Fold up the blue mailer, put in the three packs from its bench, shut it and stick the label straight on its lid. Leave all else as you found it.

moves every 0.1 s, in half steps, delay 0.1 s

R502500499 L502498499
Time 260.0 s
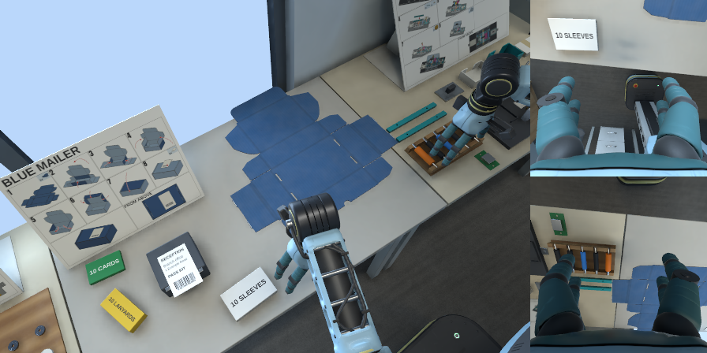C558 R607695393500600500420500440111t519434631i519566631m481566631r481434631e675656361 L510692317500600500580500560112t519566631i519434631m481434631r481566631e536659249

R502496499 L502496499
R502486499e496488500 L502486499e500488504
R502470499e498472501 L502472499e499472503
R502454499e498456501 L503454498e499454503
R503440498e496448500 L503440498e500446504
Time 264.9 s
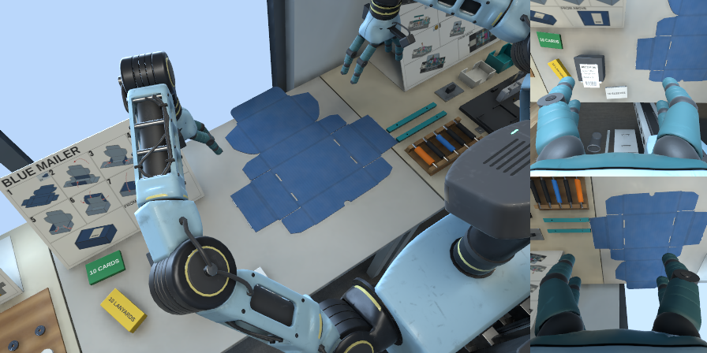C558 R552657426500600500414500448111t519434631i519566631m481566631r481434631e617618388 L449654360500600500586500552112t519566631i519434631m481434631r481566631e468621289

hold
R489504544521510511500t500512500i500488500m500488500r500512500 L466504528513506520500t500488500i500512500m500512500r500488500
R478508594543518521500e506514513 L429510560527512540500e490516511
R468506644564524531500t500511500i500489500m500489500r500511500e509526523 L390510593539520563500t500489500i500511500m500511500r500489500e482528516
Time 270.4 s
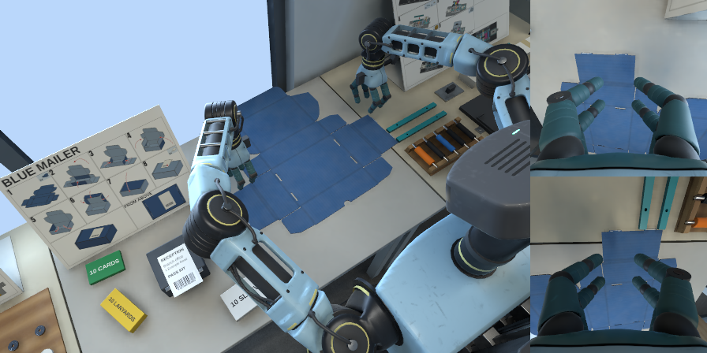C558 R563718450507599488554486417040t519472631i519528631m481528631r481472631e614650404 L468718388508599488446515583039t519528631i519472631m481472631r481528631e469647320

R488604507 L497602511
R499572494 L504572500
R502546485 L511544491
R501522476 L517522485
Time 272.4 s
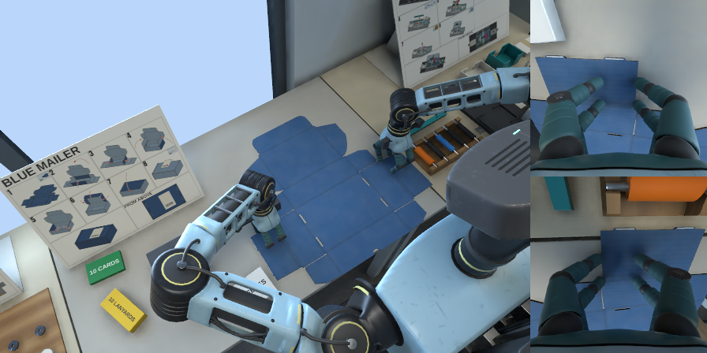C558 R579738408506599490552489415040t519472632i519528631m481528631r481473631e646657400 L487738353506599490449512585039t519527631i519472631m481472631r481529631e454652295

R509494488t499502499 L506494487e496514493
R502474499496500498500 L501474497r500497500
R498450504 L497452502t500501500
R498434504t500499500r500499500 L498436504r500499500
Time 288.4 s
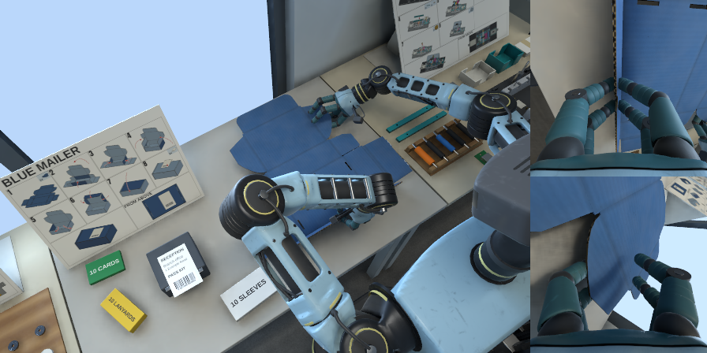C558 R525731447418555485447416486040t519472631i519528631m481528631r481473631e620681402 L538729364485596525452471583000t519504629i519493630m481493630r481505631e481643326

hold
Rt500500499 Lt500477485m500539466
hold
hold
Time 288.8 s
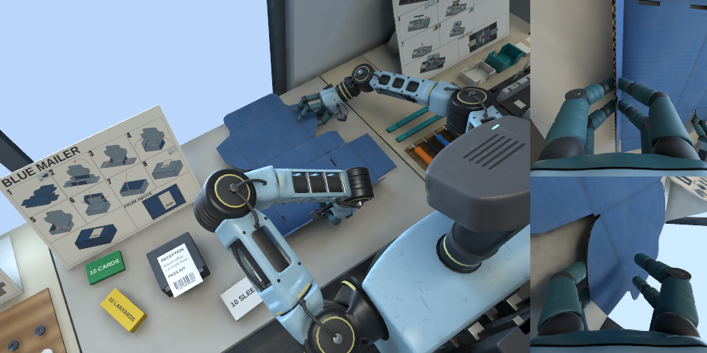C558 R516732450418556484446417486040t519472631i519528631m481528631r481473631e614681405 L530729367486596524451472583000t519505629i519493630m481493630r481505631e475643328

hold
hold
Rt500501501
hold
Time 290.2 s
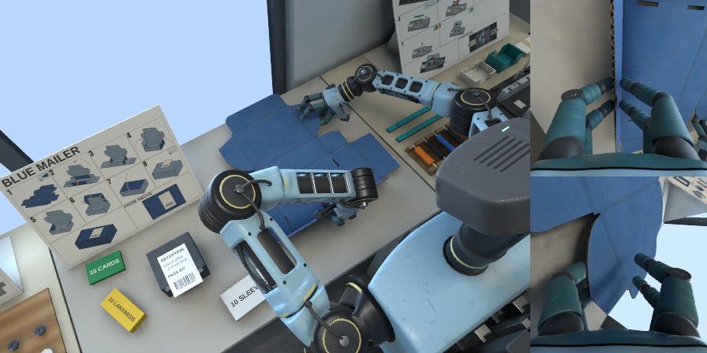C558 R517732450418555484446417486040t518472631i519528631m481528631r481473631e614681405 L531729367486596524451472583005t519509630i519488631m481488631r481509631e475643328

L501474494499504498500m500492500
Rt501499499 L504450491496506498500
L504424488
L504410491
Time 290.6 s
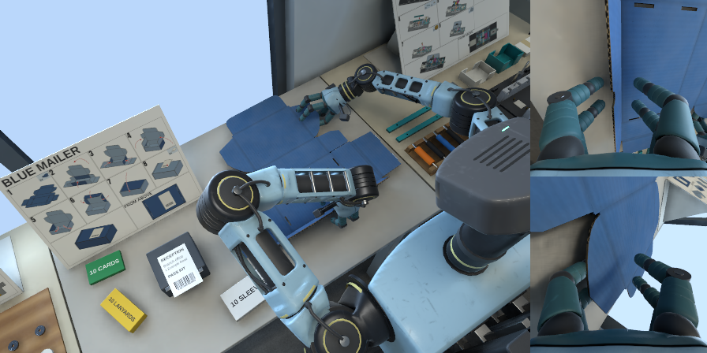C558 R517732450418555484446417486040t518472631i519528631m481528631r481473631e614681405 L531725366487596524452473584038t519527631i519473631m481472631r481528631e474641326

L489424516505500504500
L473448547512500509500
Rt500501500 L459476574521500511500
Rt500501501 L452498583524500513500e505498504
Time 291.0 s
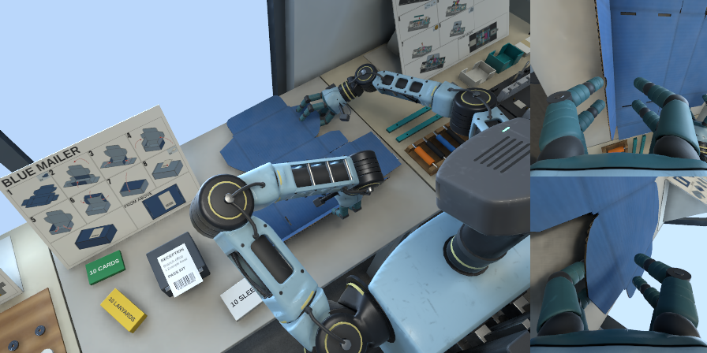C558 R517732450418555484446417486041t519471630i519528631m481528631r481473631e614681405 L530713368486596525454471584039t519527631i519472631m481472631r481528631e472636322

L460534569521500511500e507512515
L473566547514500508500
Rt500501500 L485592526
L493602511
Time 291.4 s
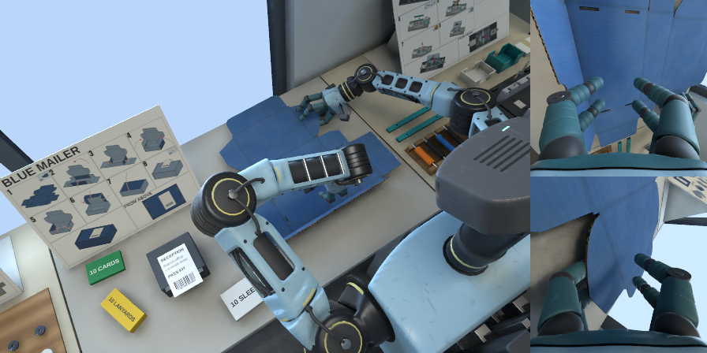C558 R517732450418555484446417486040t519472631i519528631m481528631r481473631e614681405 L524715380481592535456460580039t519527631i519472631m481472631r481528631e473638324

L496596505
L498582501
L499564498
L500548496e508524514
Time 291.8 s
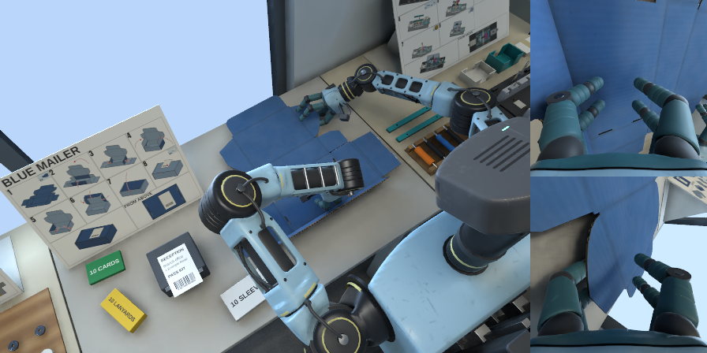C558 R517732450418555484446417486040t519472631i519528631m481528631r481473631e614681405 L522732383480591536456458580039t519527631i519472631m481472631r481528631e475646329

L500530496
Rt499501500
Li500495502m500495502
Li500492502m500493502
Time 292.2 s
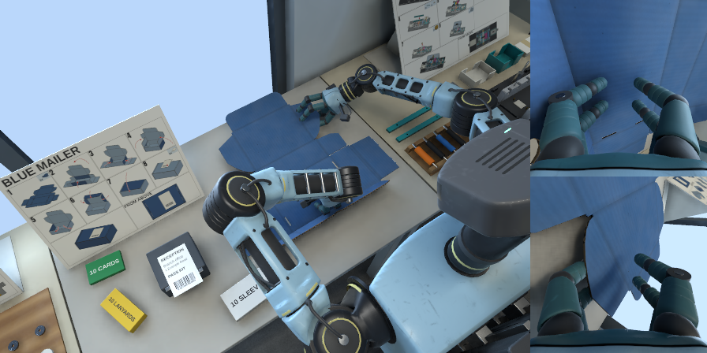C558 R518732449418555484447417486040t519471631i519528631m481528631r481473631e614681405 L522737382480591537456458580034t519527631i519477629m481477629r481528631e475648330

Li500491503m500491503
Rt500502499 Li500490503m500490503
R500488496507492507500 Li500489503m500489503
R499472491520478521500t501502499 Li500488503m500488503
R504452479534462536500 Li500487503m500487503
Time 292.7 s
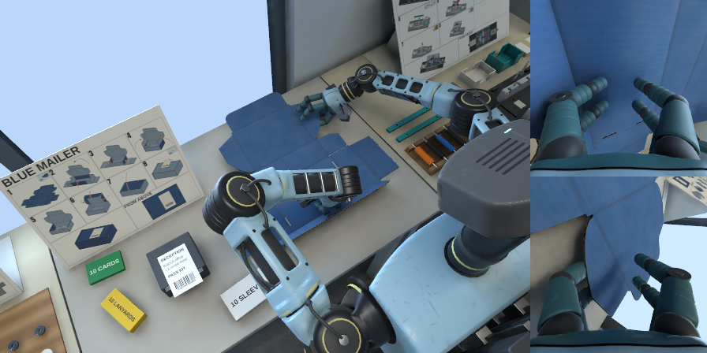C558 R517732449418555484447417486040t518472631i519528631m481528631r481473631e614681405 L522737382480591536456459580034t519527631i519477629m481477629r481528631e475648330

R511438465545452547500 Li500486503m500486503
R520434448552448555500 Li500485503
R529440433559446558500t500503500 Li500484503m500485503
R536452421562446556500 Li500484503m500484503
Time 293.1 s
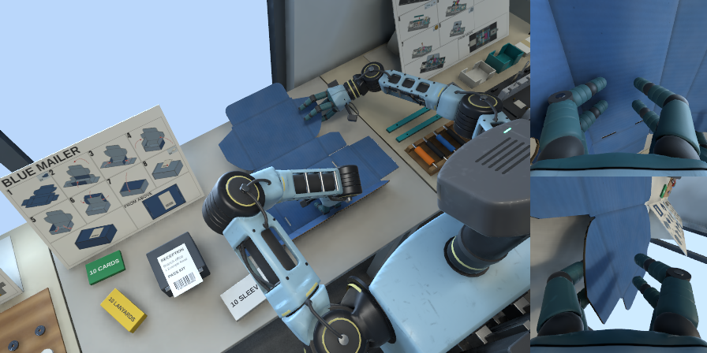C558 R518724446413542476469414460041t519470631i519528631m481528631r481472631e619684404 L522737382480591536456459580035t519527631i519476630m481476630r481528631e475648330

R544466412568446554500t500504500 Li500483503
R547482408571448555500 Li500483503m500483503
R550496409572450557500t500505499 Li500482503m500483503
R551504410575456557500 Li500482503m500482503
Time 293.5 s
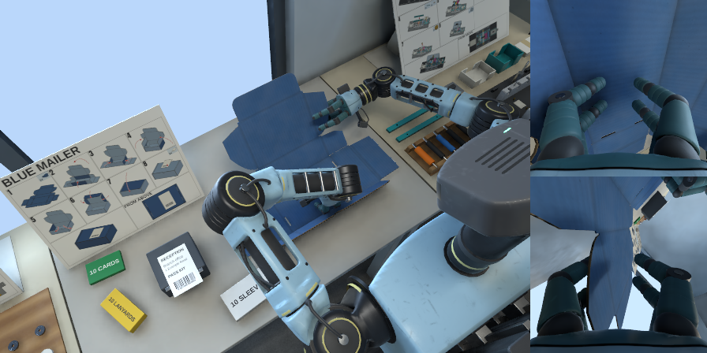C558 R524716433411526462511432428042t518470631i519528631m481528631r481472631e629689402 L522736382480591536456459580036t519527631i519475630m481475630r481528631e475648330

R553506414581464556500t501506499 Li500481503
R552506416581474551500 Lm500482503
R550510420572480545500 Li500481502m500481502
R545516428560486536500 Li500480502m500481502
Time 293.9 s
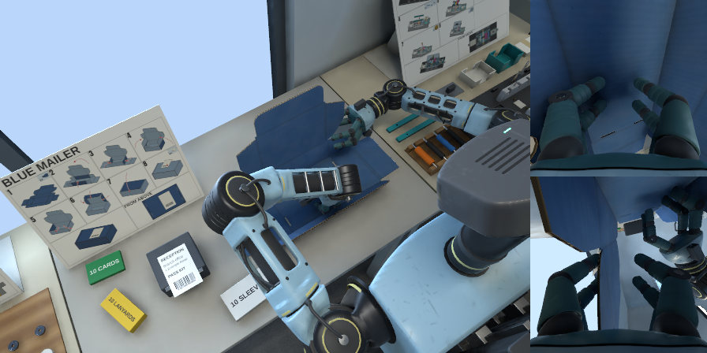C558 R533716418415518451545478414041t519471631i519528631m481528631r481472631e640693397 L522736382480591536456459580037t519527631i519474631m481474631r481528631e475648330

R538524437548488529500t500504500
R531524448536492520500 Li500479502m500480502
R522520463522494512500
R513512476 Li500478501m500479501
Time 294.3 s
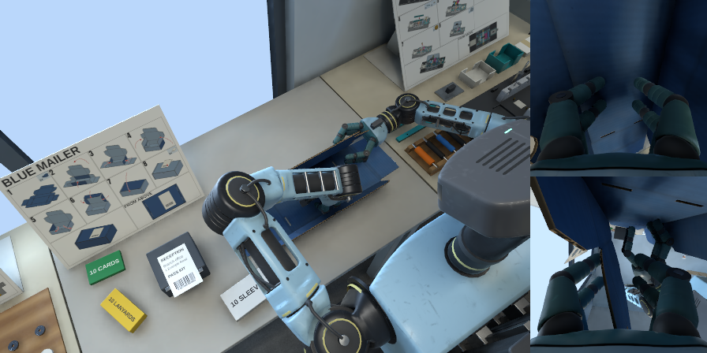C558 R540719407415518450552518417039t519473631i519528631m481528631r481472631e650694391 L522736382480591536456459580037t519527631i519474631m481474631r481528631e475648330

Rt499503499
R494496506492500495500t499503499 Li500478501m500479501
R478482532478504488500 Li500478501m500479501
R461472559459508476500 Li500477501m500479501
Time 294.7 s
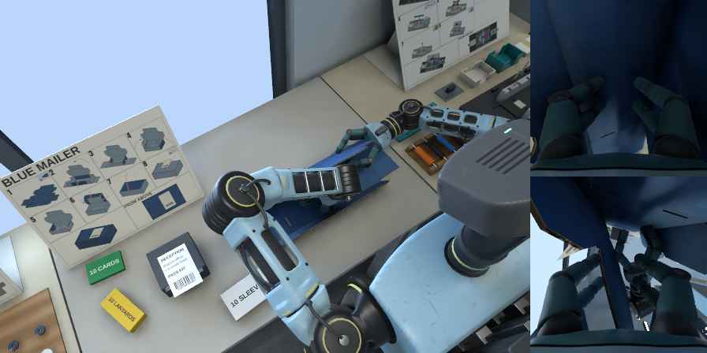C558 R542721403415518450553525419040t519472631i519528631m481528631r481472631e652694390 L522736383480591536456459580038t519527631i519473631m481473631r481528631e475648330

R448472579440512464500
R441478588424518453500t500501500 Lm500478501
R439486591413524446500e410480544
R450492575423524451500t500499500 Li500477501
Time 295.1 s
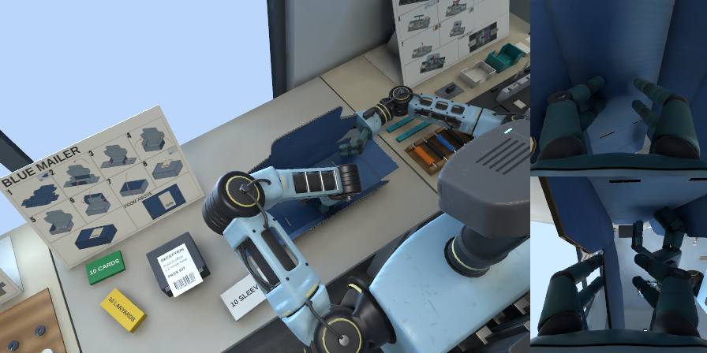C558 R537717412415517449551499414038t518474631i519528631m481528631r481472631e641694396 L522736383480591536456458580038t519527631i519473631m481473631r481528631e475648330

R468494548450516468500
R485496521 Li500476500m500478501
Rt500499500
hold
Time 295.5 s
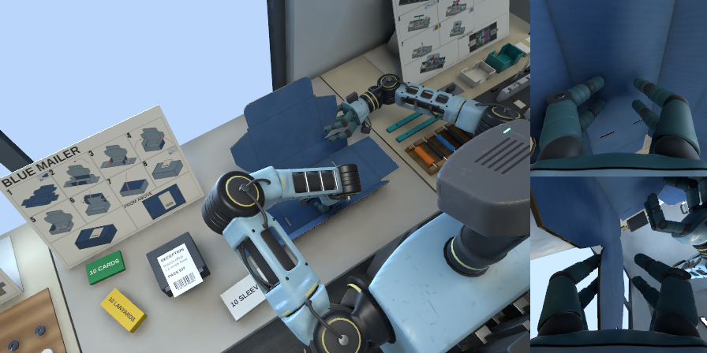C558 R529716424415519451536454419039t518473631i519528631m481528631r481472631e632691400 L522736383480591536456459580038t519527631i519473631m481473631r481528631e475648330

Rt501499500 Lm500478501
hold
hold
R498502501
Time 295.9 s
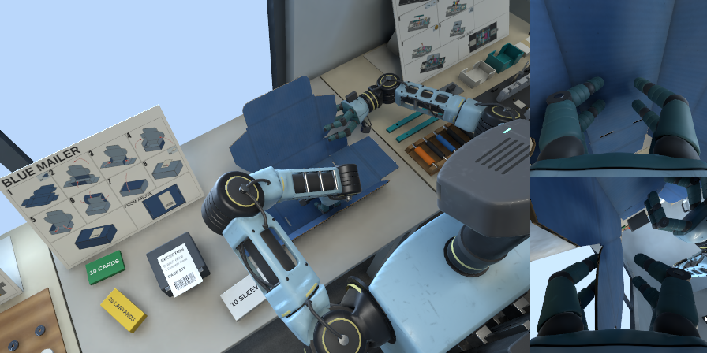C558 R529716424414519452535453419040t519472631i519528631m481528631r481472631e632691400 L522736383480591537456458580039t519527631i519472631m481472631r481528631e475648330

Li500476501
Lm500477501
hold
hold
